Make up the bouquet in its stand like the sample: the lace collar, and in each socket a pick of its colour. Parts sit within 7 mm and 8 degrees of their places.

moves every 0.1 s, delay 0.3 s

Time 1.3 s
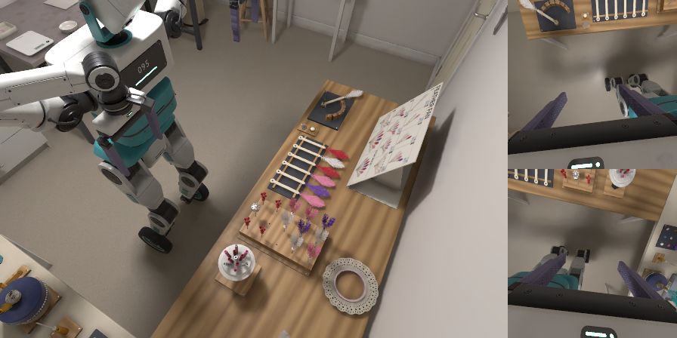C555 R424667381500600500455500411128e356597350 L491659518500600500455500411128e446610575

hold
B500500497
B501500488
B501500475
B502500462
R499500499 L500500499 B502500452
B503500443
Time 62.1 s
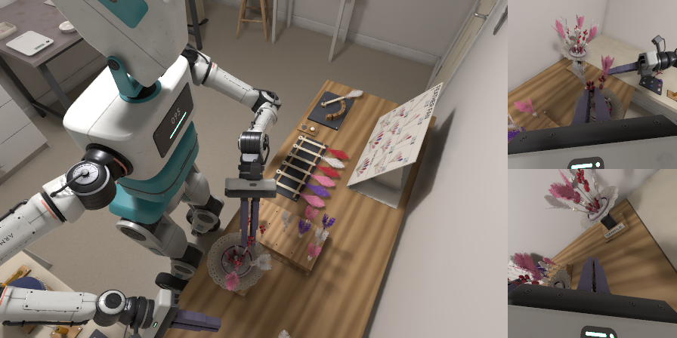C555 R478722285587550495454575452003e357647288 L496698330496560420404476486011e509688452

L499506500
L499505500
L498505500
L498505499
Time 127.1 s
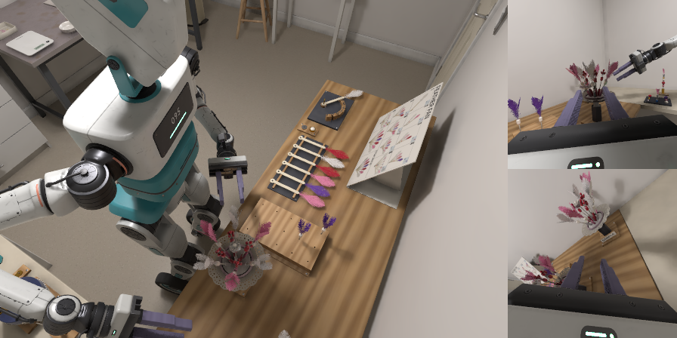C555 R461708279587550495454575452039e339643310 L483709368515487402401493485050e432718498

hold
hold
hold
hold
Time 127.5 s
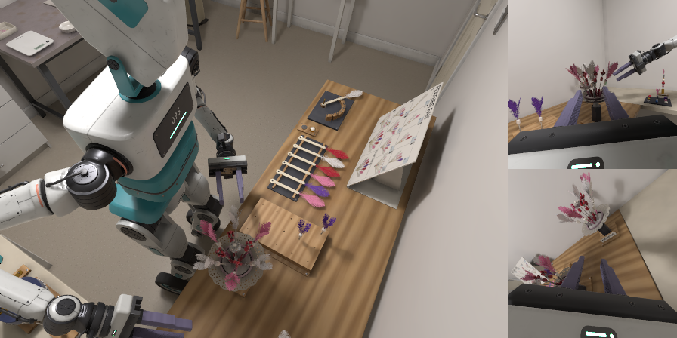C555 R461708279587550495454575452039e339643310 L482709368515486402401493485050e432718498

hold
hold
hold
hold
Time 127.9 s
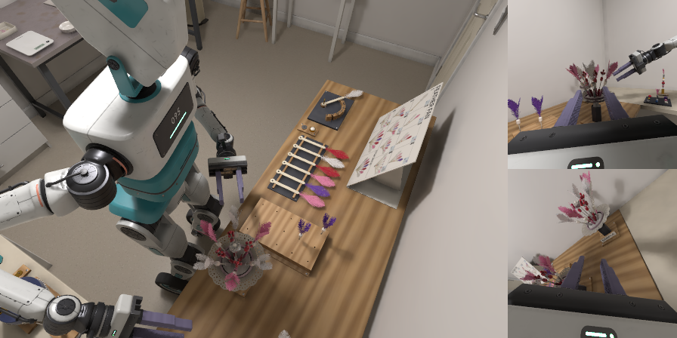C555 R461708279587550495454575452039e340643310 L482709368515486402401493485050e432718498

done
